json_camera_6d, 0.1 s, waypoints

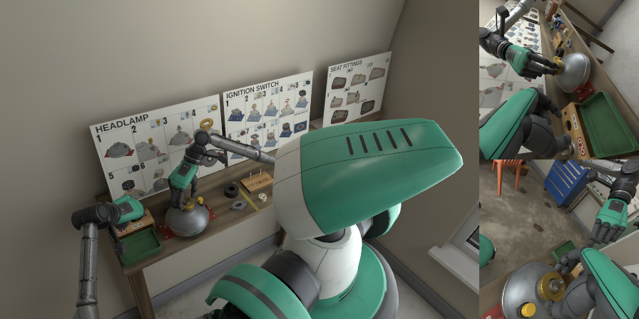R -179 136 1056, -6 77 63, -55 50 -66, 53, tips 15 14 124, 24 82 125, 6 82 125, -10 40 65, -22 39 59. L -331 193 956, -32 48 82, -72 44 -54, 18, tips 15 -24 124, 15 -70 126, 7 -43 74, -10 -40 66, -22 -39 59. Base. Camera 901, 5 -77 -63
{"right": {"position": [-0.179, 0.136, 1.056], "rotation": [0.831, 0.389, -0.398, -0.553, 0.503, -0.664], "gripper": 0.053, "thumb": [0.015, 0.014, 0.124], "index": [0.024, 0.082, 0.125], "middle": [0.006, 0.082, 0.125], "ring": [-0.010, 0.040, 0.065], "little": [-0.022, 0.039, 0.059]}, "left": {"position": [-0.331, 0.193, 0.956], "rotation": [0.619, 0.760, -0.201, -0.718, 0.443, -0.537], "gripper": 0.018, "thumb": [0.015, -0.024, 0.124], "index": [0.015, -0.070, 0.126], "middle": [0.007, -0.043, 0.074], "ring": [-0.010, -0.040, 0.066], "little": [-0.022, -0.039, 0.059]}, "base": [0.000, 0.000, 0.000]}

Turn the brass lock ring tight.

{"right": {"position": [-0.179, 0.141, 1.060], "rotation": [0.835, 0.387, -0.392, -0.548, 0.508, -0.665], "gripper": 0.058, "thumb": [0.015, 0.011, 0.124], "index": [0.023, 0.083, 0.126], "middle": [0.006, 0.084, 0.125], "ring": [-0.010, 0.040, 0.066], "little": [-0.022, 0.040, 0.058]}, "left": {"position": [-0.331, 0.193, 0.956], "rotation": [0.616, 0.761, -0.204, -0.722, 0.441, -0.533], "gripper": 0.018, "thumb": [0.015, -0.023, 0.124], "index": [0.015, -0.070, 0.125], "middle": [0.007, -0.043, 0.073], "ring": [-0.010, -0.040, 0.066], "little": [-0.022, -0.040, 0.059]}, "base": [0.000, 0.000, 0.001]}
